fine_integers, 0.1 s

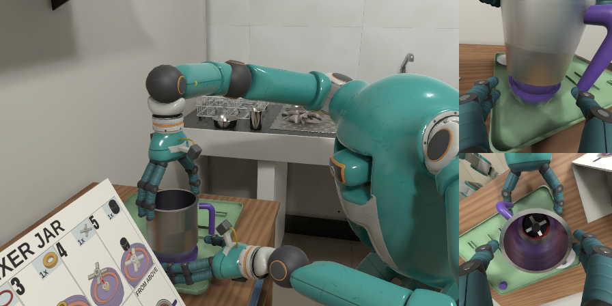R 579 52 161, -1 1 -100, 80 60 0, 120, tips 0 -69 145, 12 68 147, -12 68 146. L 550 86 47, 61 -75 -26, -76 -65 7, 116, tips 0 67 146, 12 -66 146, -12 -66 147. Base. Camera 669 868 533, -24 -92 -32, -97 25 0
57891,5204,16050,-13944,-28033,-20,12017,0,-6890,14536,1152,6827,14675,-1151,6846,14620,55017,8615,4674,19550,-8409,14465,11646,0,6741,14550,1151,-6640,14644,-1151,-6591,14668,0,0,0

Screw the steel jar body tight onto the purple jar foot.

57919,5143,15533,-13307,-28334,-8,12039,0,-6884,14539,1151,6843,14682,-1151,6874,14619,54760,9044,4574,19536,-8411,14453,11661,0,6730,14556,1152,-6648,14646,-1152,-6629,14658,0,0,-1
